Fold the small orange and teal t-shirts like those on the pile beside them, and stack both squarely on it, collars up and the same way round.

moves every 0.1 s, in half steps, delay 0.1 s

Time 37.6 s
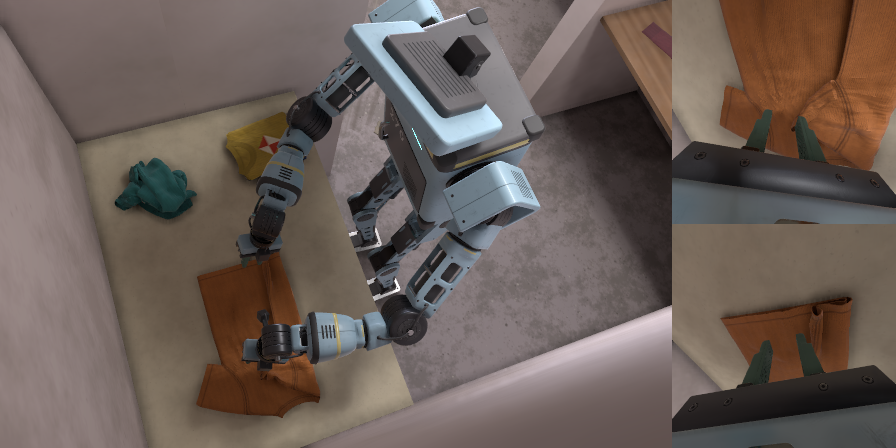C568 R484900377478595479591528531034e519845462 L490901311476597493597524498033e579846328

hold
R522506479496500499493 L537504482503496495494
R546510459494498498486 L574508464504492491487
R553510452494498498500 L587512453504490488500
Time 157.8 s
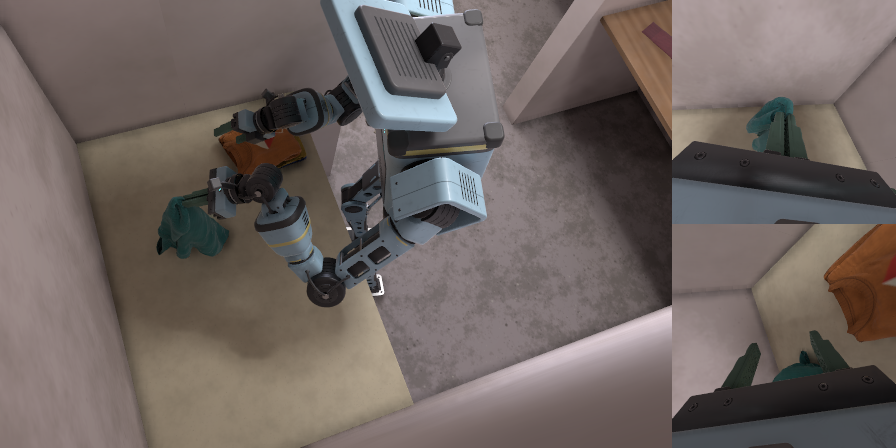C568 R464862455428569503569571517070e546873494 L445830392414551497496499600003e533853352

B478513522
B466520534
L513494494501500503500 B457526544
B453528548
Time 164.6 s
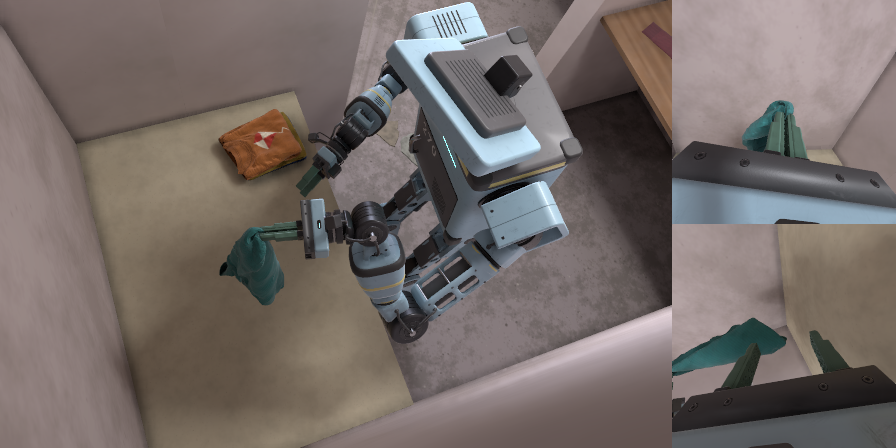C568 R516873421437526427517596520070e589874526 L493778355401509489489500599003e577836328

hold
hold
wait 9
R498502489495498490500 L497498505500506500500
R495504478488496478500 L494498510500512500500
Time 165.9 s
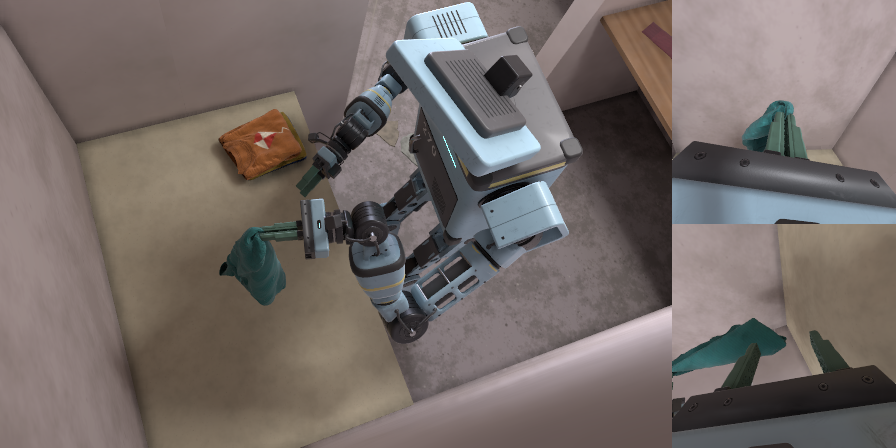C568 R516873421439527426520596518070e588874526 L492778356401509491491500600003e577836328

R491506473486494474500 L494498510499512502500
R491506473486494474497 L494498510499514502500
R492504476487494475497 L494498510500514500500
R494504475488494474500 L494498510500514500500
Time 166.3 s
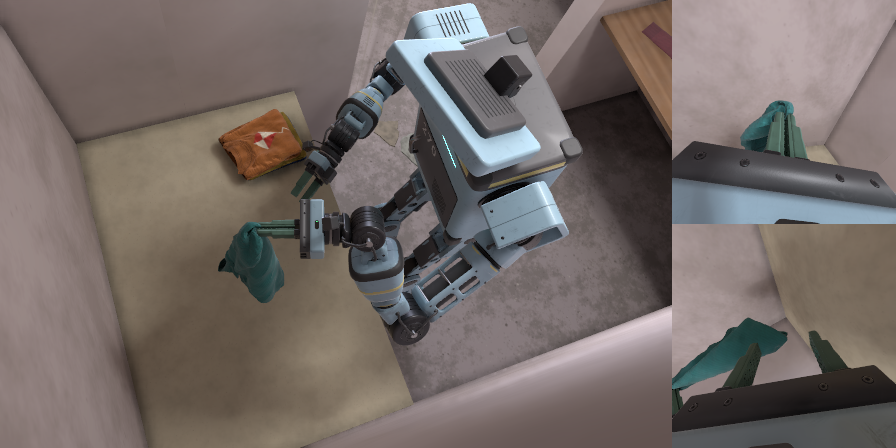C568 R514875415447530420538592510067e581874524 L491777358400509501501500600003e578836327

R493506474487494473500 L495498511500514500500
R493506474486494474500 L495498511500514500500
R492504476487494475500 L496498510500514500500
R493504477487494475500 L496498510500514500500
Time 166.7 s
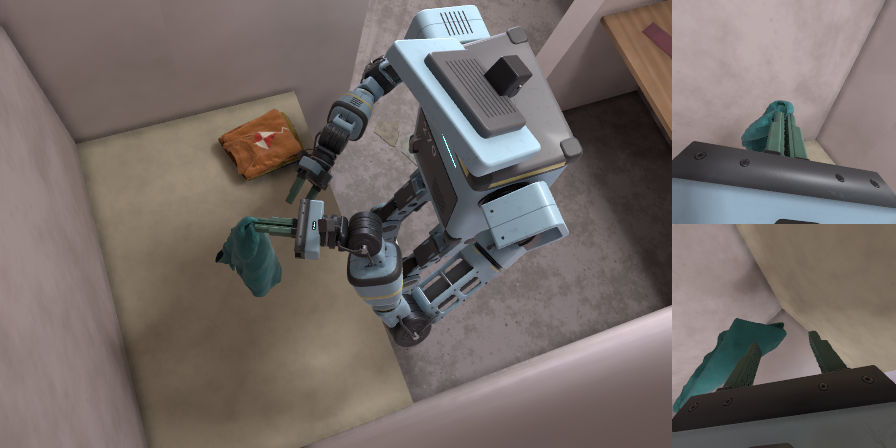C568 R512876409457531415555583503067e573872521 L490777360401509511511500599003e578835325

R494504475486494474500e471494489 L496500510500514500500
R493504474487494473500e470492488 L496500510500514500500
R493502474488494474500e467490489 L497498508500514500500
R492502476487494475497e467488489 L497496508500514500500
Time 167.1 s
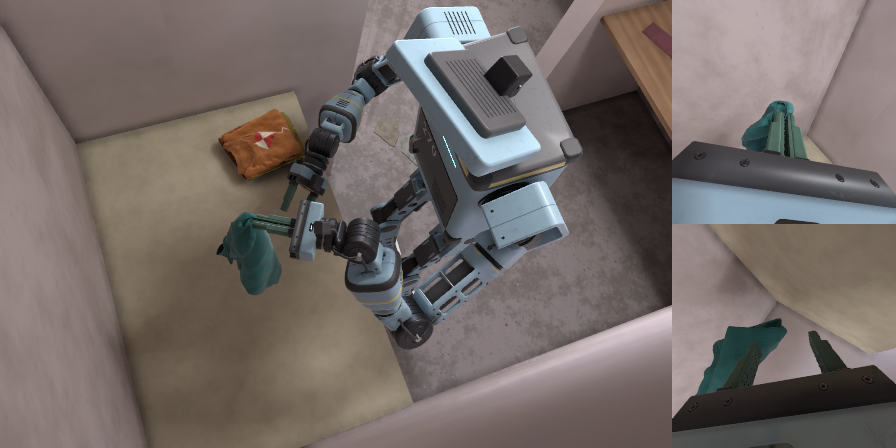C568 R511877404466530411569572498067e568871520 L489777362402509520520500598003e579835324

R492506476486494474500e469490490 L497500505500514500500
R493504474486494474500e467488489 L498498506502514501500
R493502474487494475500e468488487 L498500506500514500500
R492500476487494475500e472488485 L500498507499514502500
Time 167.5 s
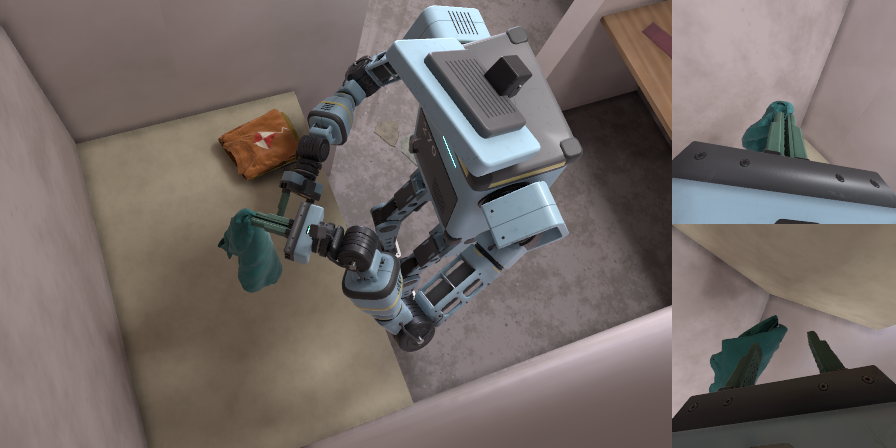C568 R510878398476526407582557495064e561869517 L489776364405509530531500595003e580834323

R493504477487494473500 L500500504500514500500
R492502476487494473500 L501502503500512500500
R492502476487494475500 L502500501500508500500
R492502476487494475497
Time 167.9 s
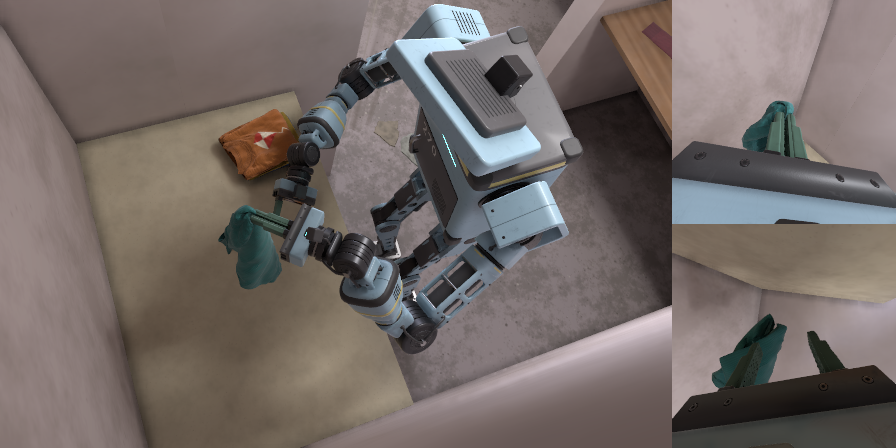C568 R508878392486520403593537494064e555867511 L489777365409509540540500592003e581833321

R492502476486494474500
R492502476486494474500
R493502474487494473500
R494502475487494473500
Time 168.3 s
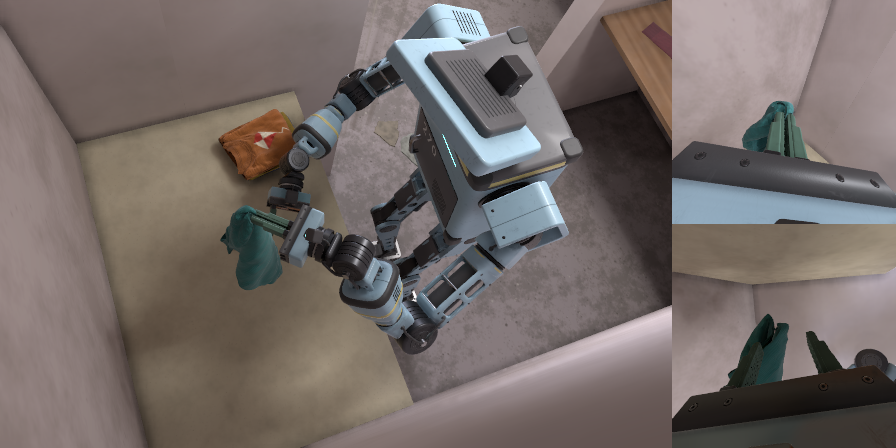C568 R506879387494512401598517496061e556869502 L489776365409509540540500592003e581833321

R492500476486494474500
R492502479488496478500
R495500485492498486500
hold
